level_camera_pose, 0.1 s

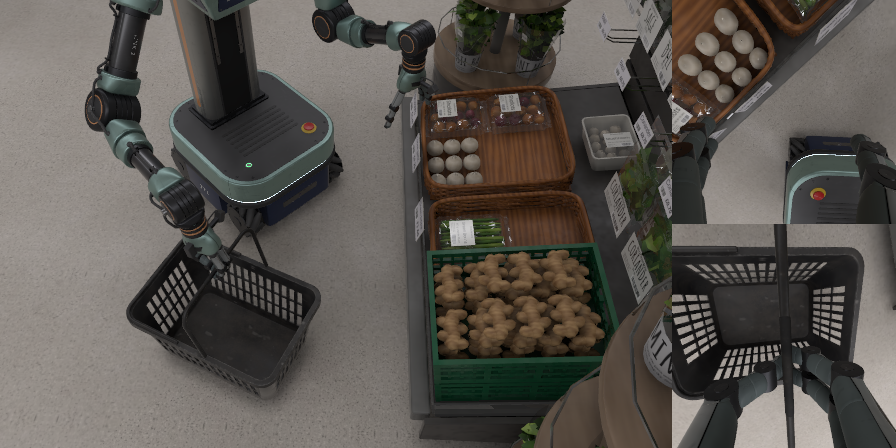R -274 1162 743, 15 99 -8, 88 -17 -44, 0, tips 0 -3 144, 12 6 145, -12 6 145. L 200 1113 1233, 0 100 0, -74 0 -67, 126, tips 0 75 145, 12 -74 147, -12 -74 147. Camera 1556, 0 80 60, 100 0 0
R432791436515599492588483456000t500500500i500500500m500500500 L550778558500600500426500433126t500500500i500500500m500500500

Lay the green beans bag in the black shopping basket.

R432790436515599492588483456000t500519488i500484492m500484492
